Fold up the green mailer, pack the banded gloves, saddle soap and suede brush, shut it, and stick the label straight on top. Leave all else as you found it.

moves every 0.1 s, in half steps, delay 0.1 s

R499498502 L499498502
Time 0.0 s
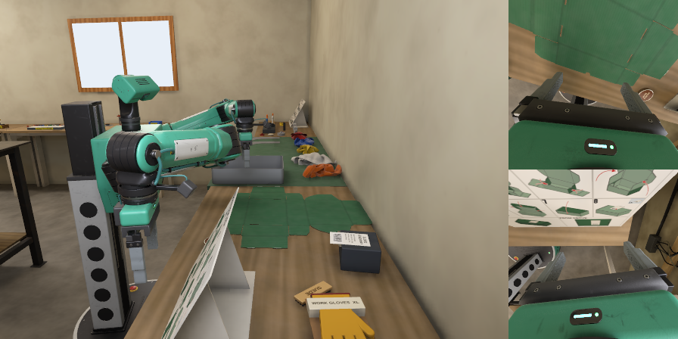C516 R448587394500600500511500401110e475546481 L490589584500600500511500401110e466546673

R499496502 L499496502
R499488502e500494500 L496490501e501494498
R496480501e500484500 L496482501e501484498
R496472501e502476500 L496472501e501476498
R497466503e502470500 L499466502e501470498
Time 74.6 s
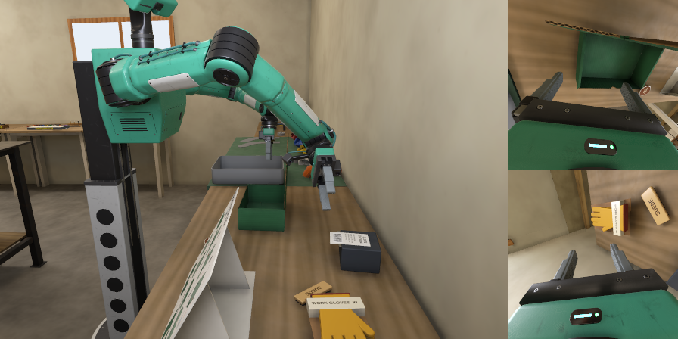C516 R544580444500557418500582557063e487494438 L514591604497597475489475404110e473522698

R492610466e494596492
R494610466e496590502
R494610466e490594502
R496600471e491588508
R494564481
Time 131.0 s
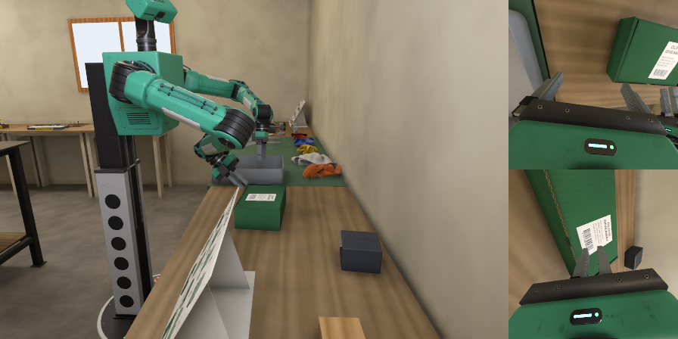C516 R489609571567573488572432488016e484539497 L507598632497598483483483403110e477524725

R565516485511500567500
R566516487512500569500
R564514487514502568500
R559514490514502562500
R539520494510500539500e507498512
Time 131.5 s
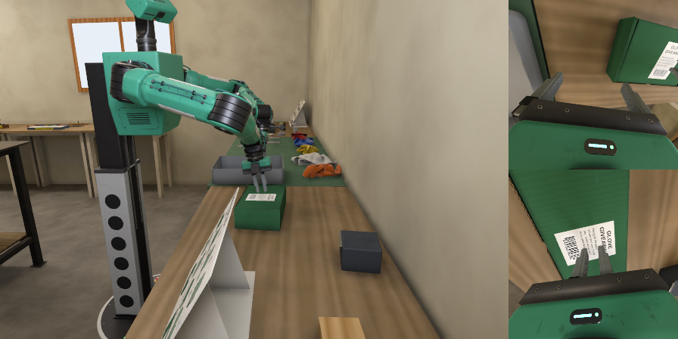C516 R507614568512599497598488483019e482526484 L507598632497598483483483403110e477524725

R516528497e506508515
R501532497e500520511
R496528500
R496516500
R496512500
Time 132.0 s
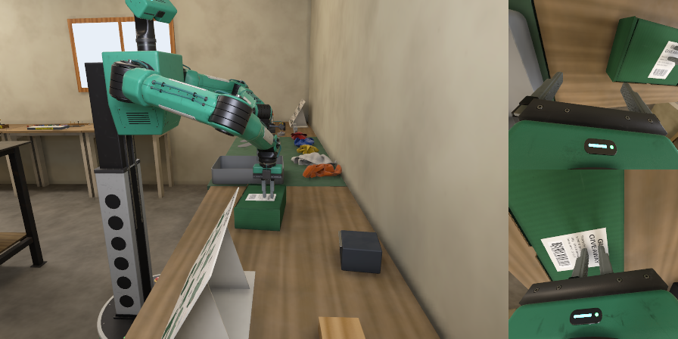C516 R511620568501600500599499483019e482528486 L506597632497598483483483403110e477524725

R493494499499500503500
R483476501
R443472509
R409484515
R429504511e497508499
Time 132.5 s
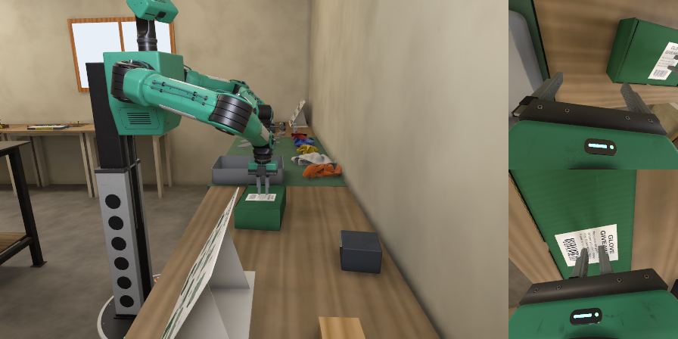C516 R504616569500600500599500483019e482527485 L507598632497598483483482403110e477524725

R469518505e501510506
R494528501e501514506
R499530498
R499518498
R497512499
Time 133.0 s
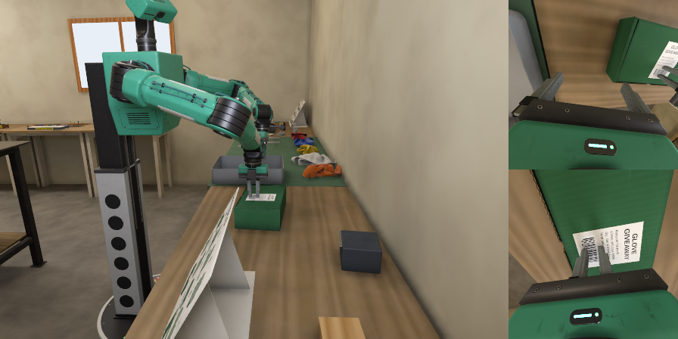C516 R497620570501600500599499483019e481529485 L507598632497598483483483403110e477524725

R497492499
R497472499
R499470498
R497484499
hold
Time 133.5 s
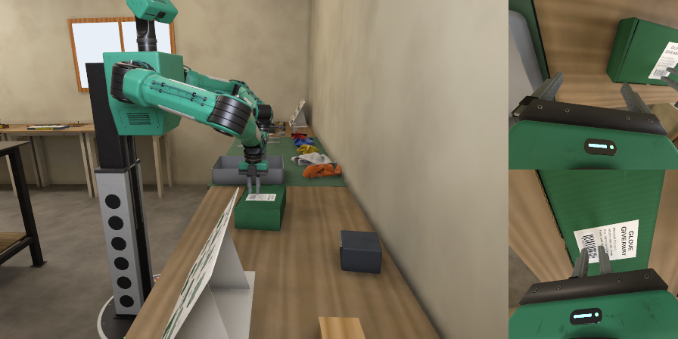C516 R497616570500600500599500483019e481527484 L507598632497598483483483403110e477524725

hold
R494464470500500500540
R485432439500500500540
R476432414502500499540e451448417
R467446399500500500536e436450408
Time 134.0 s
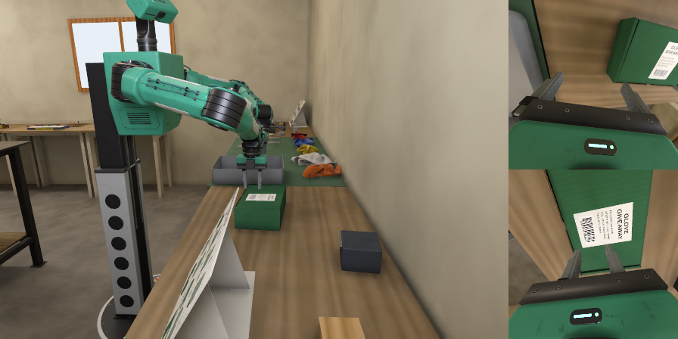C516 R495607562500600500599500483055e478522477 L507598632497598483483482403110e477524726

R466456391
R465460389
R464460387
R463464394
R477478436
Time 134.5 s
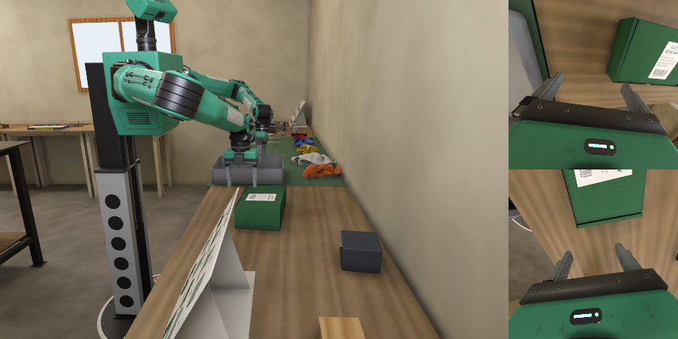C516 R487595531500600500599500483081e454512452 L507598632497598483483483403110e477524725

R491492480
hold
hold
R499500503500500500500
R496498500
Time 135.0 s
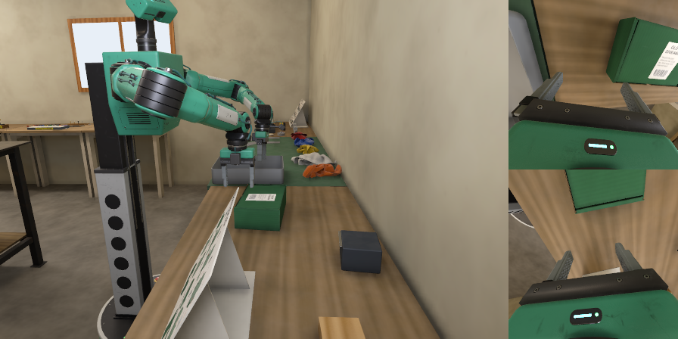C516 R485594526500600500599500483081e446510446 L507598632497598483483483403110e477524725

hold
R498498501
hold
hold
hold
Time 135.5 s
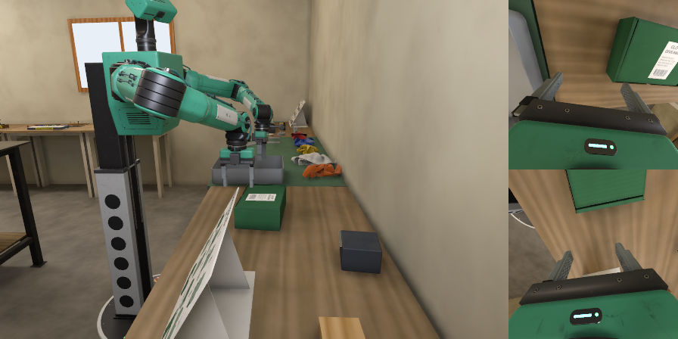C516 R485594526500600500599500483081e445510446 L507598632497598483483483403110e477524725

hold
hold
hold
hold
hold
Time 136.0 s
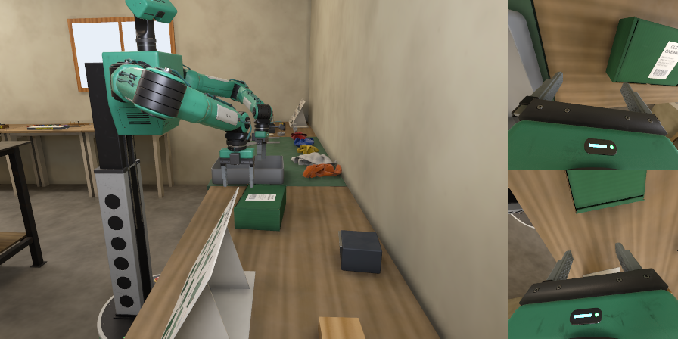C516 R485594526500600500599500483081e445510446 L507598632497598483483483403110e477524725

hold
hold
hold
hold
hold
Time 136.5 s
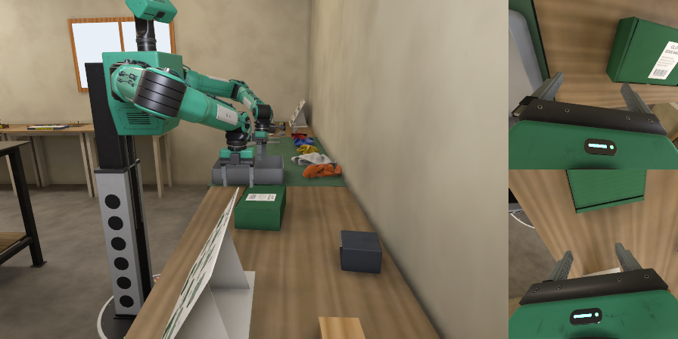C516 R485594526500600500599500483081e445510446 L507598632497598483483483403110e477524725

done
